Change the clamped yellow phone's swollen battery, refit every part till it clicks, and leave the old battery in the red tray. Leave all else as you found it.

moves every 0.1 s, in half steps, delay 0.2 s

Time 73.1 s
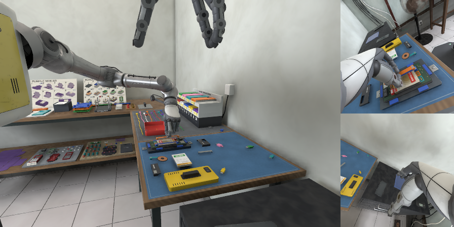C515 R503489327500600499600500505103t509490633i525612635m507613635r489613631e482453240 L497578438488599493471504596000t518459623i520440624m507452570r489454562e415513486

L587496437
L585498436r500500501
L585496436m500500501
L587498437
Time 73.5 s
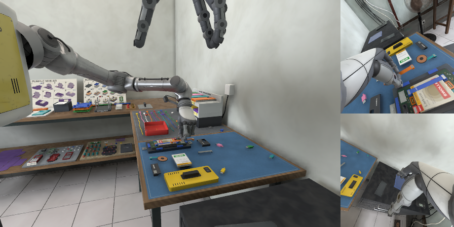C515 R503490327500600499600500505103t509490633i525612635m507613635r489613631e482453240 L514578427487599493471503596000t518458623i519440624m507452572r489455564e432519477

L584504440m500500501r500500501
L564528451m500500501
L542552468
L520554484
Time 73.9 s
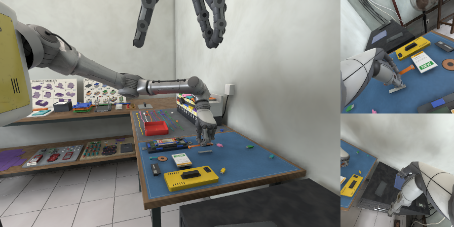C515 R503490327500600499600500505103t509490633i525612635m507613635r489613631e482453240 L532579414487599492471504596000t518458623i519440624m507453572r489455565e450522463

L504540495
L497522501
hold
hold
